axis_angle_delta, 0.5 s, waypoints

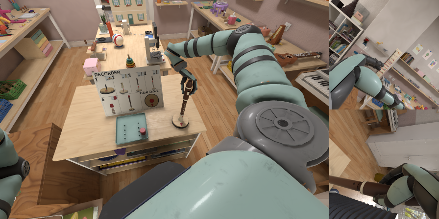R 369 -381 1062, -43 43 -80, -70 -72 -1, 23, tips 12 21 104, 18 57 105, 3 57 105. L 518 256 1464, 100 7 1, 7 -100 -6, 81, tips 13 10 103, 18 -89 104, 3 -89 105. Base. Head -33 52. Camera 67 -42 1498, 50 -33 -80, -54 -84 1

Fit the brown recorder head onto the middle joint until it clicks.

right position: 0.1 0.0 -0.5; rotation: -0.29 0.25 -0.92 3.1; gripper: 0.8; thumb: 0.3 2.4 -0.9; index: 0.0 -1.5 -0.5; middle: 0.1 -1.0 -0.4
left position: 0.0 0.0 0.0; rotation: -0.58 -0.81 -0.03 0.1
base: 0.0 0.0 0.0
